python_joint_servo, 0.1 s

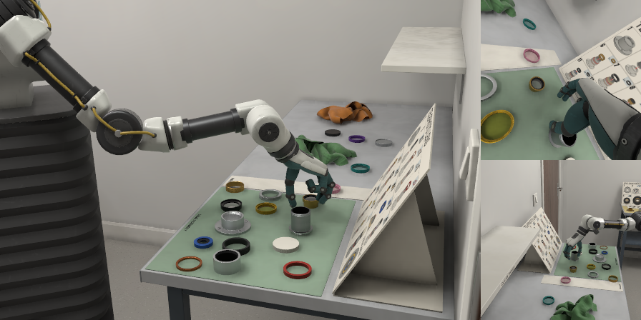R joints 34 14 63 18 -61 -11, 618 -346 54, 0 0 -100, 100 5 0, 54, tips 15 12 124, 24 81 125, 6 81 125, -10 40 66, -21 39 60. Torso joints 403. Base. Camera 159 -1483 604, 24 91 -34, 96 -27 -3
arm.servo_j([0.602, 0.248, 1.108, 0.315, -1.070, -0.186])
arm.gripper.move(0.054)
arm.move_thumb(0.015, 0.012, 0.124)
arm.move_index(0.024, 0.081, 0.125)
arm.move_middle(0.006, 0.081, 0.125)
arm.move_ring(-0.010, 0.040, 0.066)
arm.move_little(-0.021, 0.039, 0.060)
torso.move(0.403)
base.move(0.000, 0.000, 0.000)

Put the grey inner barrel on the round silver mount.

arm.servo_j([0.587, 0.275, 1.183, 0.336, -1.131, -0.173])
